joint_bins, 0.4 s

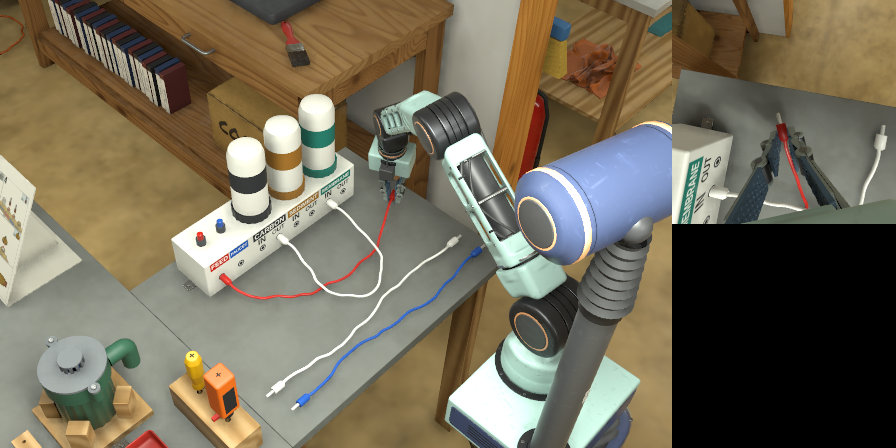R joints 7 50 -19 86 10 37 38, 592 -244 61, 10 -19 -98, -90 -43 -1, 14. Torso joints 367. Base. Camera -287 819 1422, 49 -48 -73, -71 -71 0

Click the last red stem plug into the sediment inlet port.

117 99 143 160 114 117 95 1 128 128 128 128
